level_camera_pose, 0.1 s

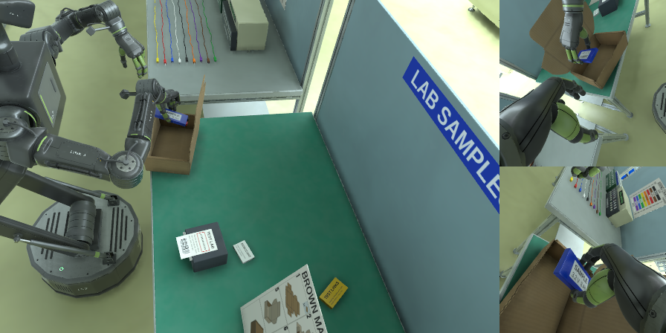R -210 975 1043, 25 97 -3, 9 1 100, 49, tips 14 16 124, 24 82 125, 6 79 125, -10 43 55, -22 42 51. L -377 916 1221, 0 100 0, -83 0 56, 73, tips 15 -3 124, 24 -91 126, 6 -91 125, -10 -40 66, -22 -39 59. Base. Camera 1117, 7 77 64, 100 -10 0
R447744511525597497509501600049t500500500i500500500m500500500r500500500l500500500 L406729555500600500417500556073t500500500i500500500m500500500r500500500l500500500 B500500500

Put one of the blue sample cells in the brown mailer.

R450755510525597499508500600034t502522496i499486499m500490498 L406729555500600501417499556073l501500500
